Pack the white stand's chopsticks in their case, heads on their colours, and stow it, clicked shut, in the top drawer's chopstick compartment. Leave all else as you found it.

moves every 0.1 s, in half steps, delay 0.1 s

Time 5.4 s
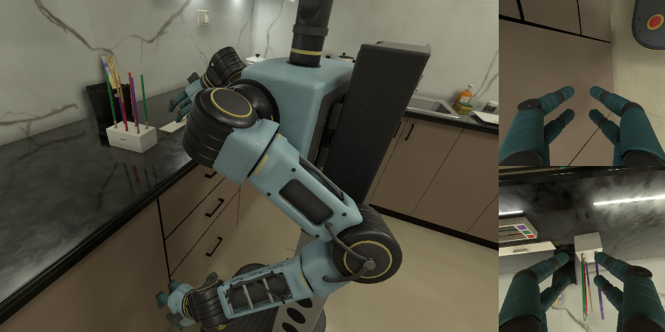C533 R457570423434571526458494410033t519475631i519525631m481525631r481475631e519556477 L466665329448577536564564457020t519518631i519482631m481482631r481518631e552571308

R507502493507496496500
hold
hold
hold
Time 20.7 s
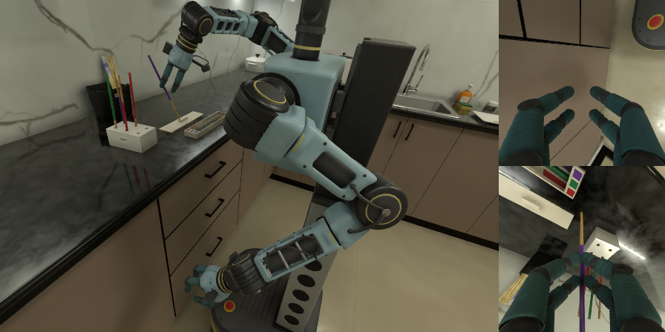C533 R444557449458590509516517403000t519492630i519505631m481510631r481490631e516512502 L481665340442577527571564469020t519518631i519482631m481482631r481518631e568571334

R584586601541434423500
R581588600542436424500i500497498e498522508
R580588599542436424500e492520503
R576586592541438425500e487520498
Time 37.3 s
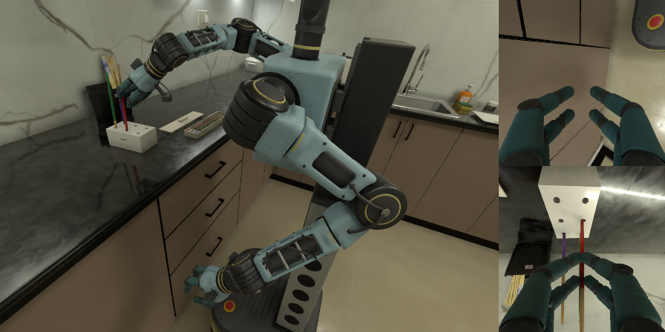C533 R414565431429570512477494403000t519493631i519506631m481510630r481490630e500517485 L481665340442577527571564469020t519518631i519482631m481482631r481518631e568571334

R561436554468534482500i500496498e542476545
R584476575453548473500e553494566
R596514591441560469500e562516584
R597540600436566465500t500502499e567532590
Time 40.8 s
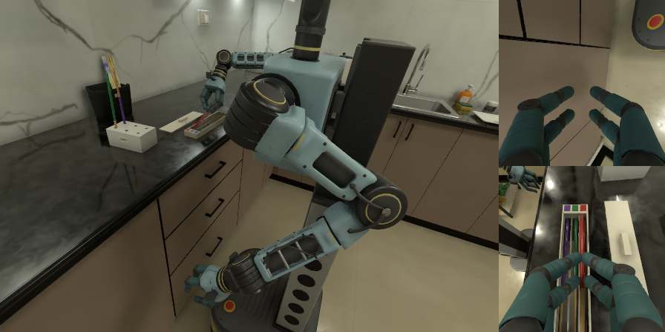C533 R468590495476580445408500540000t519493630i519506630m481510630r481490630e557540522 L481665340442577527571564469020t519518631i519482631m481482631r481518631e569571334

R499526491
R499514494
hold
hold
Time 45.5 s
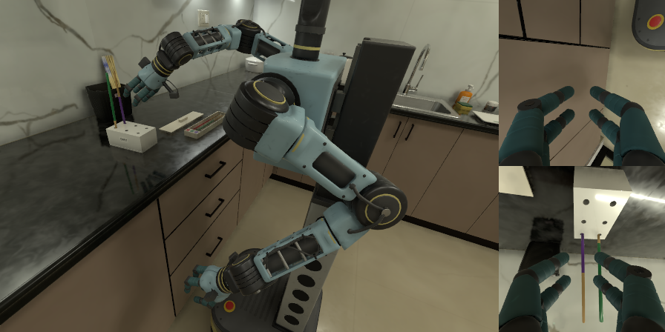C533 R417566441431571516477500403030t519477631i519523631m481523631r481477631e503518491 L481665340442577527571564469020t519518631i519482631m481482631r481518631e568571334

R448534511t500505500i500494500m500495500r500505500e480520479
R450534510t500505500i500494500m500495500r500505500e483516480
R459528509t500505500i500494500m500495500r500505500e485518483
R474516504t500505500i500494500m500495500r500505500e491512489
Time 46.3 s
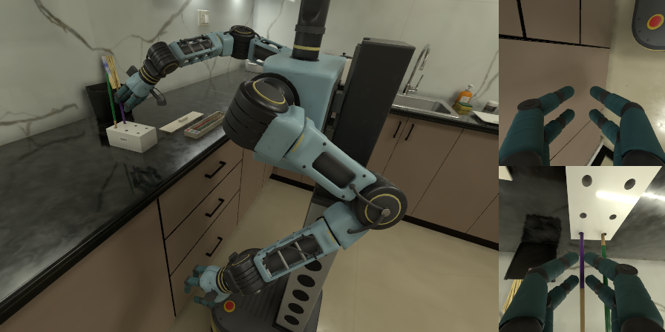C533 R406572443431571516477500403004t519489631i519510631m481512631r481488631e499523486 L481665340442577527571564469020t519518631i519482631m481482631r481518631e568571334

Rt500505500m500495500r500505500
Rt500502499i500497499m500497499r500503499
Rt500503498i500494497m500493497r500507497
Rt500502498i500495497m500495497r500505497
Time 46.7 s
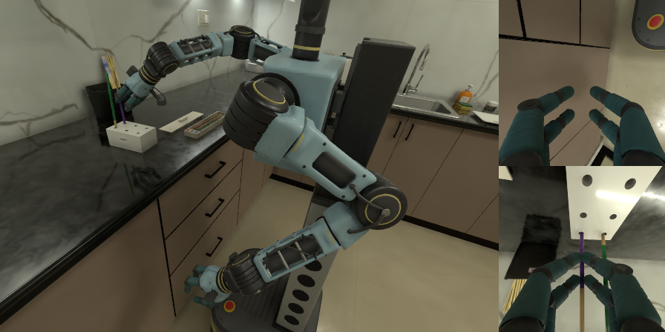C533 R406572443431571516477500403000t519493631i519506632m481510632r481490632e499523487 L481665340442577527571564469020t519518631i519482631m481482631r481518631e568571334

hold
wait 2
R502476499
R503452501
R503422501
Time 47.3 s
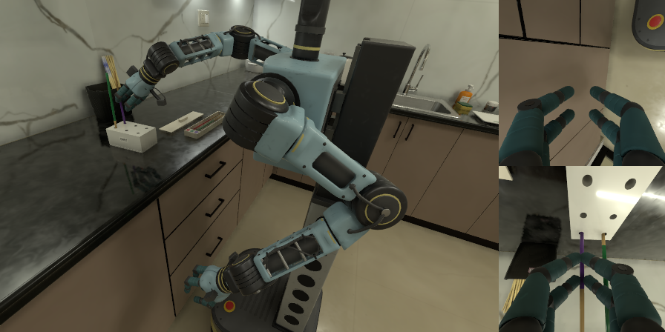C533 R406572443431571516477500403000t519493631i519505631m481510631r481491631e499523487 L481665340442577527571564469020t519518631i519482631m481482631r481518631e568571334

R506406501498500501500
R517398513491508496500
R536406525480518491500e527458516
R564438547465536482500
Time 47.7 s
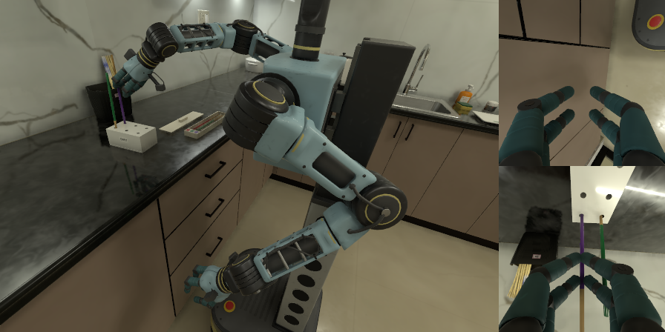C533 R407559443431571516477499403000t519493631i519505631m481510631r481491631e500518487 L481665340442577527571564469020t519518631i519482631m481482631r481518631e568571334

R592478565449550475500
R611516577439562470500
R618540580435568467500
R618558577434570466500e574538586
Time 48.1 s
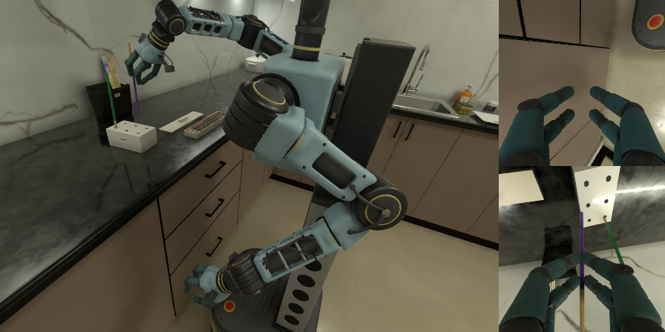C533 R419553452443581512454481413000t519493631i519505631m481510631r481491631e508515495 L481665340442577527571564469020t519518631i519482631m481482631r481518631e569571334

R617568576433570464500t500502499i500497498e582546583
R616572577433570464500e594550580
R617574578432570462500e606556576
R615576579432570462500t500501499e618562568
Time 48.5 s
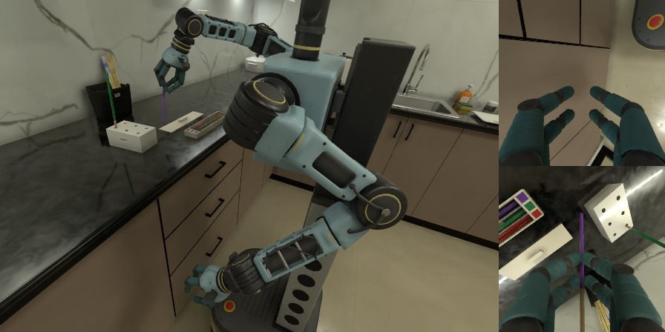C533 R438562464461592498422466447000t519493630i519506630m481510631r481491631e521522509 L481665340442577527571564469020t519518631i519482631m481482631r481518631e568571334

R614576582430568463500e627560558
R614578585431568465500
R614578585433568464500
R607574582437566466500
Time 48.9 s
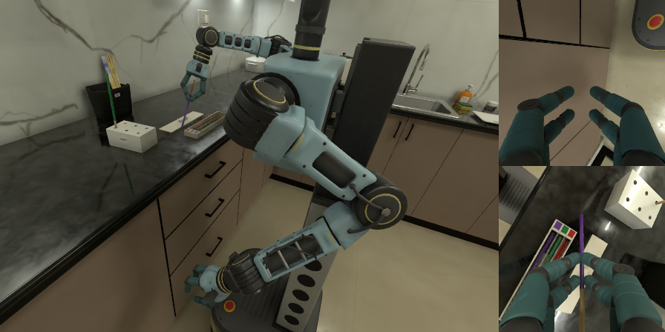C533 R456574476474593474405471493000t519492630i519506630m481510631r481491631e540532519 L481665340442577527571564469020t519518631i519482631m481482631r481518631e568571334

R597568574443560469500t500502500i500496499
R577554560454548475500
R558542544467534481500
R535524526481520488500
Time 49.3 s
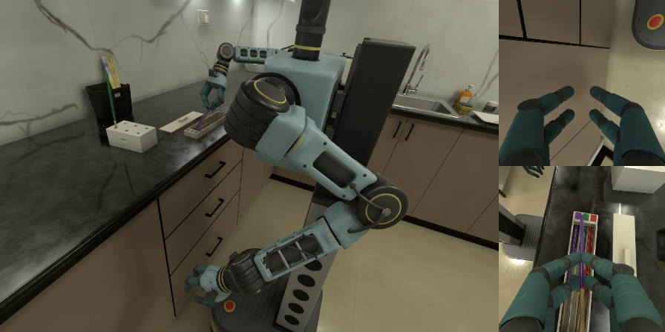C533 R470584487476586455405489529000t519492630i519505630m481510631r481491631e560538521 L481664340442577527571564469020t519518631i519482631m481482631r481518631e568571334

R517512513491510494500
hold
hold
R501500497
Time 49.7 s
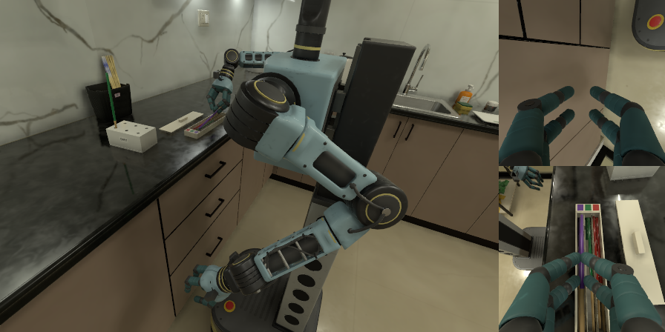C533 R476588492476582448409499541000t519492631i519505631m481510631r481491631e565539521 L481665340442577527571564469020t519518631i519482631m481482631r481518631e568571334

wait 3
R500500496
R497500495
hold
hold
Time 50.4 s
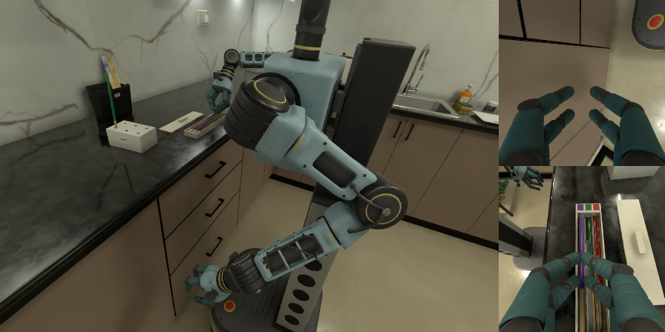C533 R476588492476582448409500541000t519492631i519505631m481510631r481491631e565539521 L481665340442577527571564469020t519518631i519482631m481482631r481518631e568571334

R501500497
hold
hold
R500510496498500501500
R499522494496500500500
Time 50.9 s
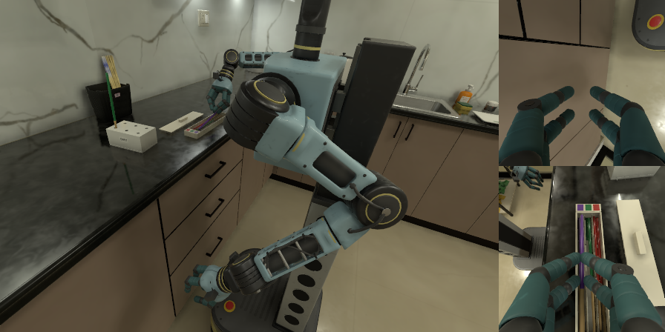C533 R476589491476582448409499541000t519492631i519505631m481510631r481491631e565539521 L481665340442577527571564469020t519518631i519482631m481482631r481518631e568571334

R497532492494500501500
R497532492494500501500
R496522493
R498512497497500502500
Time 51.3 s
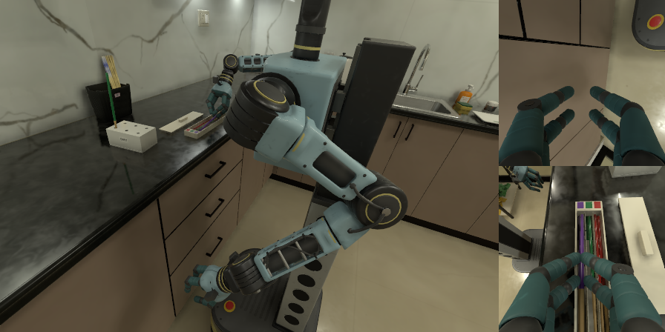C533 R475593490476580445409500541000t519492631i519505631m481510631r481491631e564540521 L481665340442577527571564469020t519518631i519482631m481482631r481518631e568571334

hold
R501500497
hold
hold
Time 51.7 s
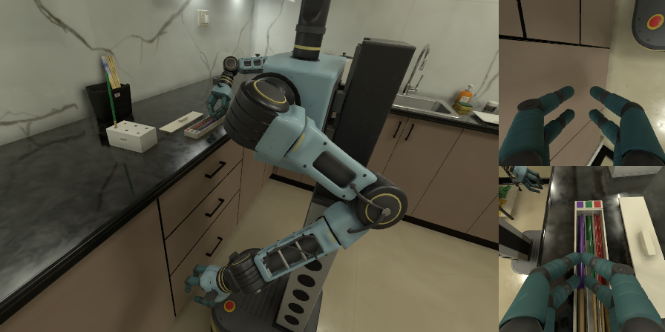C533 R475594490475579444409500541000t519492631i519505631m481510631r481491631e564541521 L481665340442577527571564469020t519518631i519482631m481482631r481518631e568571334

hold
Rt500501499i500498498m500497498r500503498
R498498497t500494500i500506500m500504500r500496500
Rt500486500i500516500m500512500r500488500
R498492497t500484501i500519501m500515501r500485501
R500474496r500488500
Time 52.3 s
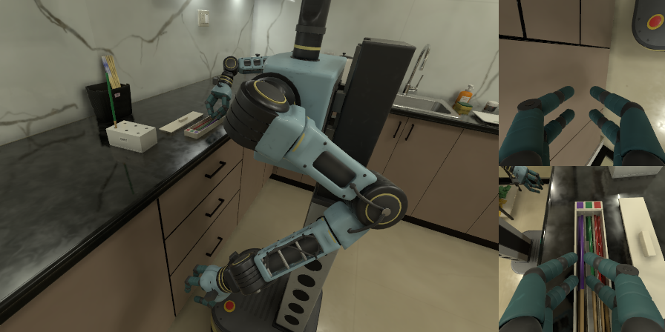C533 R475594490475579444409500541013t519484631i519513631m481515631r481485631e564541521 L481665340442577527571564469020t519518631i519482631m481482631r481518631e568571334

R496452493504496502500m500507500
R476434473517484508500
R453424447533468515500e441476504 Le500500500
R426430419547454523500e404466501
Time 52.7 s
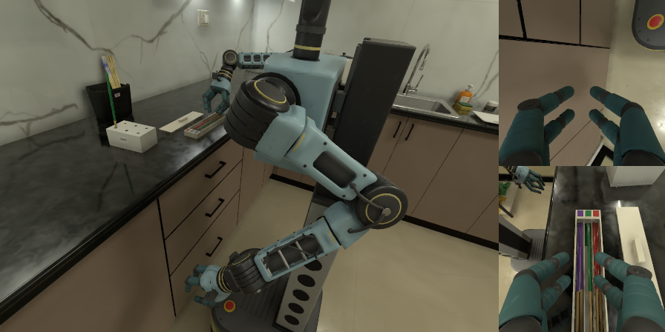C533 R473587488476581447407496537033t519475631i519525631m481525631r481476631e564540521 L481664340442577527571564469020t519518631i519482631m481482631r481518631e568571334

R410442400557444528500e375462492
R402454391565438533500
R399462391568434533500
R399466391569434535500
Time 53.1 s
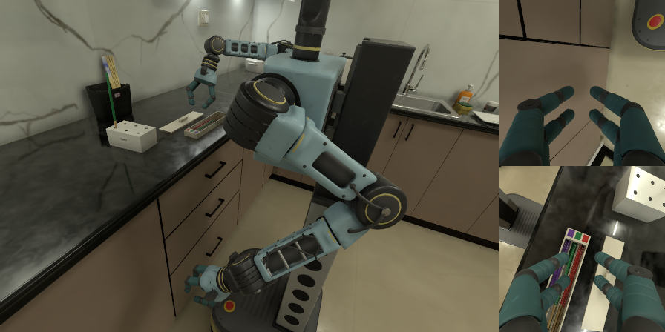C533 R459578474476591467403476502033t519475631i519525631m481525631r481475631e546534521 L481665340442577527571564469020t519518631i519482631m481482631r481518631e569571334

R399468393567434536500
R399470393567432536500e372452426
R398470396567432536500e381452414
R402472398567432536500e393452407
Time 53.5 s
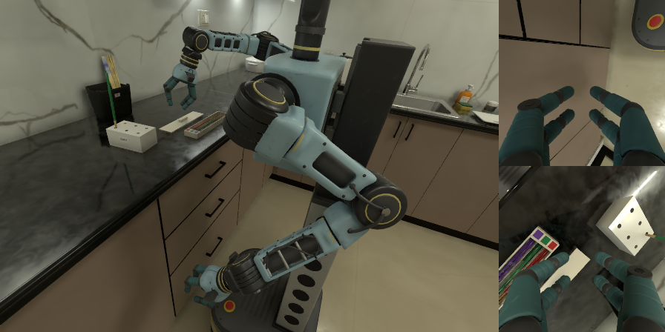C533 R445574460468594489414467462034t519475631i519525631m481525631r481475631e523528512 L481665340442577527571564469020t519518631i519482631m481482631r481518631e569571334

R407472400567434536500
R417472401567434536500
R427474402567434536500
R440474408563438534500
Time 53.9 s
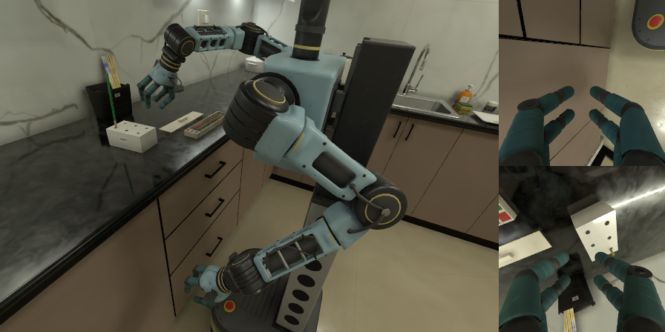C533 R427569442449586510445477420034t519475631i519525631m481525631r481475631e507520497 L481665340442577527571564469020t519518631i519482631m481482631r481518631e568571334

R449478418557444531500
R451482443543458523500e474482443
R452490468526472515500e482490459
R465494489514486508500e490496476
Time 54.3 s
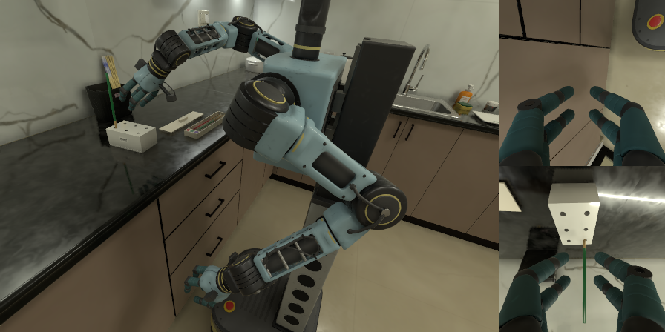C533 R418565430433573516474497404034t519475631i519525631m481525631r481475631e499517484 L481665340442577527571564469020t519518631i519482631m481482631r481518631e568571334

hold
hold
hold
hold
hold
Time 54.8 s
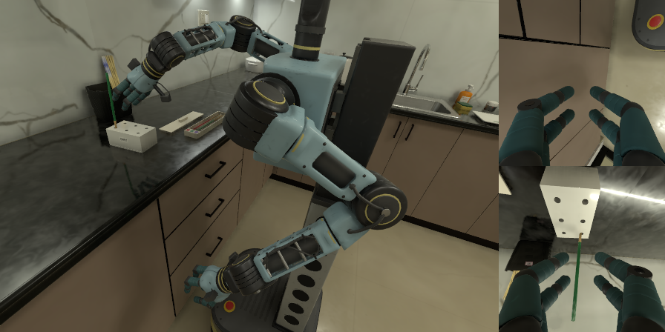C533 R414565429431571516478501403034t519475631i519525631m481525631r481475631e498516481 L481665340442577527571564469020t519518631i519482631m481482631r481518631e568571334

hold
R502500503
hold
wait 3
R494510506497500502500t500506500i500494500m500495500r500505500
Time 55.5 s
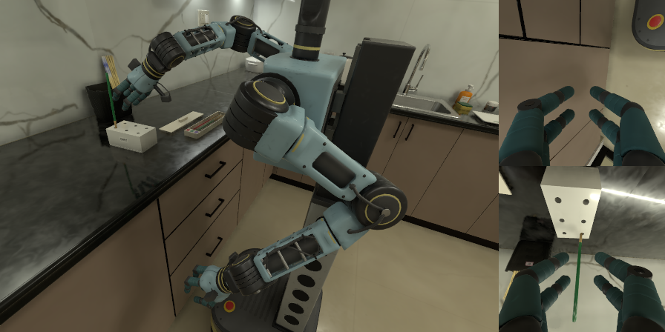C533 R414565430431571516478501403034t519475631i519525631m481525631r481475631e498516481 L481665340442577527571564469020t519518631i519482631m481482631r481518631e568571334

R482524513494500501500
R468538520490500504500t500506500m500495500
R455542523489500505500t500506500i500494500m500495500r500505500
R454534521490500504500t500506500i500494500m500495500r500505500
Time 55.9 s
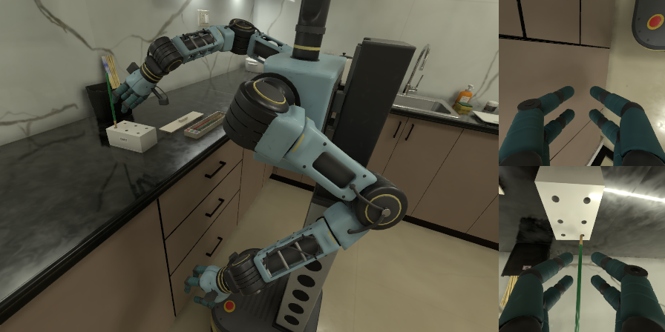C533 R411569432430570514477497403022t519481631i519520631m481520631r481480631e498518482 L481665340442577527571564469020t519518631i519482631m481482631r481518631e568571334

R458520516t500506500m500495500
R473508510t500506500i500494500m500495500r500505500
R486502504t500506500i500494500m500495500r500504500
Rt500506500i500494500m500495500r500505500
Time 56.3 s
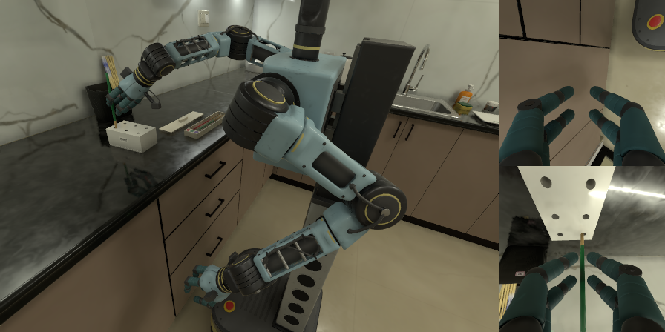C533 R404572434430570512477494403008t519489631i519513631m481515631r481485631e496523482 L481665340442577527571564469020t519518631i519482631m481482631r481518631e568571334

Rt500506500i500494500m500495500r500505500
Ri500494500m500495500r500505500
Ri500495500m500495500r500505500
Rt500502499i500498499m500499500r500501500
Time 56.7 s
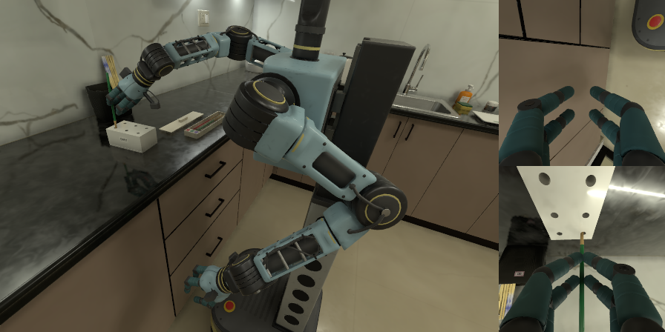C533 R404573434430570512478494403000t519494632i519508632m481510631r481490631e496523481 L481665340442577527571564469020t519518631i519482631m481482631r481518631e568571334

Rt500505498i500494497m500495498r500505498
hold
Rt500505498i500493497m500494497
Rt500505498r500505498
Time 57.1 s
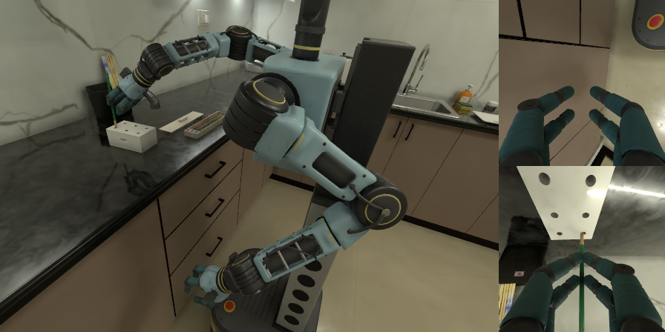C533 R404573434430570512478494403000t519495631i519507632m481509631r481490631e496523481 L481665340442577527571564469020t519518631i519482631m481482631r481518631e568571334

hold
Rt500504498i500494497m500495498
hold
R503486501
R504462502
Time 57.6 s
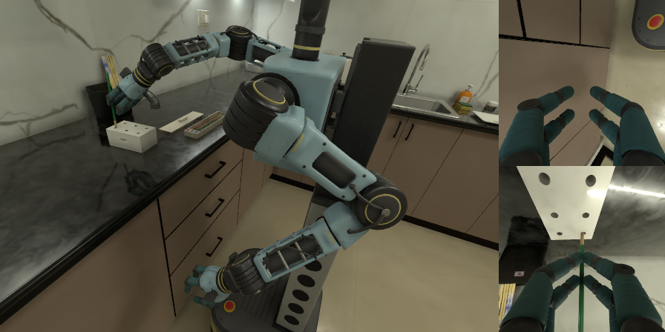C533 R404573434430570512478494403000t519495631i519508631m481509631r481490631e496523481 L481665340442577527571564469020t519518631i519482631m481482631r481518631e568571334

R505434504t500503498i500495498
R505408504e512460500
R515398517502496496500e520452509
R533398534508488486500e532450525
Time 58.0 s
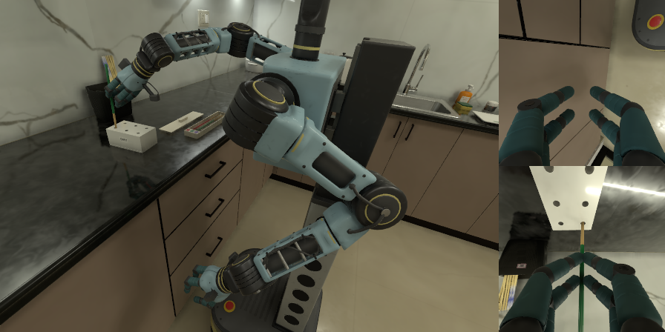C533 R404565435430570512478494403000t519495631i519508631m481509631r481490631e497520482 L481665340442577527571564469020t519518631i519482631m481482631r481518631e568571334

R560426559515474472500t500503499e544460548
R591466582525458454500e552474564
R613510599533448440500
R625542604537440430500
